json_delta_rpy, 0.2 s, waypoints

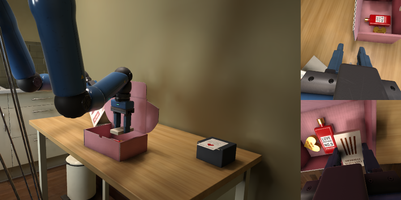R 446 -74 111, 0 0 -100, -1 -100 0, 49. L 546 210 179, 14 -71 -69, -98 1 -21, 34. Base. Camera -188 -764 390, 75 64 -16, 65 -76 3

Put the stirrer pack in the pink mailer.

{"right": {"position": {"x": -0.8, "y": 0.0, "z": -27.3}, "rotation": {"roll": 0.1, "pitch": 0.0, "yaw": 0.1}, "grip": 0.49}, "left": {"position": {"x": -0.1, "y": 0.0, "z": -0.1}}, "base": {"forward": 0.2, "left": -0.1, "turn_left": 0.0}}
